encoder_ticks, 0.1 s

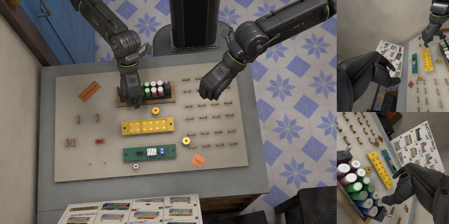R joints 5 42 -29 112 12 -63 22, 468 -251 107, 6 -24 -97, 97 26 0, 38, tips 12 5 104, 12 74 105, 5 36 62, -8 34 56, -18 33 50. L joints 77 32 -90 102 57 -40 21, 543 -19 281, 19 -11 -98, -52 83 -20, 11, tips 12 -23 105, 13 -56 106, 5 -37 62, -8 -34 55, -18 -33 50. Torso joints 924. Base. Camera 960 -101 1364, -32 -3 -95, 7 100 -6
2108,2520,1715,3325,2181,1326,2301,38,12,5,104,12,74,105,5,36,62,-8,34,56,-18,33,50,2928,2417,1027,3203,2699,1590,2282,11,12,-23,105,13,-56,106,5,-37,62,-8,-34,55,-18,-33,50,924,0,0,2048

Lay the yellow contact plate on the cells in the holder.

2186,2412,1730,3174,2209,1343,2343,39,12,4,105,12,75,105,5,36,62,-8,34,55,-17,33,49,2928,2418,1027,3204,2699,1590,2282,11,12,-23,105,13,-56,106,5,-37,62,-8,-34,56,-18,-33,50,924,0,0,2048
